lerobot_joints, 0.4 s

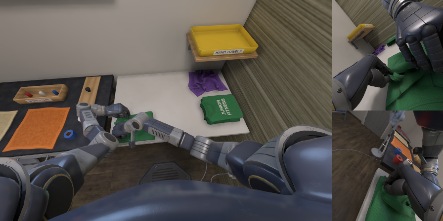R joints -26 25 -36 65 40 -48 -37, 339 230 845, 0 14 -99, 9 99 14, 0, tips 13 43 124, 22 52 126, 3 52 125, -12 47 122, -28 49 109. L joints 12 35 36 40 35 -106 -115, 474 206 845, -1 -47 -88, -17 87 -46, 0, tips 13 -39 124, 22 -50 126, 4 -51 126, -13 -47 122, -28 -49 109. Torso joints 692. Base. Head -6 60. Camera 100 -6 1536, 49 -5 -87, -11 -99 0
{"right_j1.pos": -25.9, "right_j2.pos": 25.1, "right_j3.pos": -35.8, "right_j4.pos": 65.5, "right_j5.pos": 40.4, "right_j6.pos": -47.7, "right_j7.pos": -37.3, "right_grip.pos": 0, "right_thumb_x.pos": 13.5, "right_thumb_y.pos": 42.9, "right_thumb_z.pos": 124.2, "right_index_x.pos": 22.2, "right_index_y.pos": 51.8, "right_index_z.pos": 126.1, "right_middle_x.pos": 3.0, "right_middle_y.pos": 51.9, "right_middle_z.pos": 125.2, "right_ring_x.pos": -12.2, "right_ring_y.pos": 46.6, "right_ring_z.pos": 121.9, "right_little_x.pos": -27.9, "right_little_y.pos": 49.2, "right_little_z.pos": 109.5, "left_j1.pos": 11.6, "left_j2.pos": 34.6, "left_j3.pos": 35.8, "left_j4.pos": 40.5, "left_j5.pos": 34.8, "left_j6.pos": -105.8, "left_j7.pos": -115.4, "left_grip.pos": 0, "left_thumb_x.pos": 13.2, "left_thumb_y.pos": -38.5, "left_thumb_z.pos": 123.8, "left_index_x.pos": 22.0, "left_index_y.pos": -50.0, "left_index_z.pos": 125.6, "left_middle_x.pos": 3.8, "left_middle_y.pos": -50.7, "left_middle_z.pos": 126.2, "left_ring_x.pos": -12.5, "left_ring_y.pos": -47.2, "left_ring_z.pos": 121.7, "left_little_x.pos": -28.1, "left_little_y.pos": -49.0, "left_little_z.pos": 109.3, "t1.pos": 692.0, "forward.pos": 0.0, "left.pos": 0.0, "turn_left.pos": 0.0, "pan.pos": -6.1, "tilt.pos": 60.0}

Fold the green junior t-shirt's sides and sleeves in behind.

{"right_j1.pos": -25.9, "right_j2.pos": 25.1, "right_j3.pos": -35.8, "right_j4.pos": 65.5, "right_j5.pos": 40.5, "right_j6.pos": -47.6, "right_j7.pos": -37.4, "right_grip.pos": 13, "right_thumb_x.pos": 14.7, "right_thumb_y.pos": 26.1, "right_thumb_z.pos": 124.1, "right_index_x.pos": 20.7, "right_index_y.pos": 67.6, "right_index_z.pos": 125.1, "right_middle_x.pos": 4.0, "right_middle_y.pos": 65.4, "right_middle_z.pos": 124.1, "right_ring_x.pos": -13.4, "right_ring_y.pos": 69.1, "right_ring_z.pos": 121.8, "right_little_x.pos": -28.1, "right_little_y.pos": 69.1, "right_little_z.pos": 109.7, "left_j1.pos": 11.6, "left_j2.pos": 34.5, "left_j3.pos": 35.8, "left_j4.pos": 40.4, "left_j5.pos": 34.7, "left_j6.pos": -105.7, "left_j7.pos": -115.4, "left_grip.pos": 15, "left_thumb_x.pos": 15.3, "left_thumb_y.pos": -25.4, "left_thumb_z.pos": 123.9, "left_index_x.pos": 20.8, "left_index_y.pos": -68.0, "left_index_z.pos": 125.5, "left_middle_x.pos": 4.1, "left_middle_y.pos": -69.2, "left_middle_z.pos": 125.2, "left_ring_x.pos": -13.7, "left_ring_y.pos": -69.2, "left_ring_z.pos": 121.9, "left_little_x.pos": -28.3, "left_little_y.pos": -69.9, "left_little_z.pos": 109.5, "t1.pos": 692.0, "forward.pos": 0.0, "left.pos": 0.0, "turn_left.pos": 0.0, "pan.pos": -6.1, "tilt.pos": 60.0}
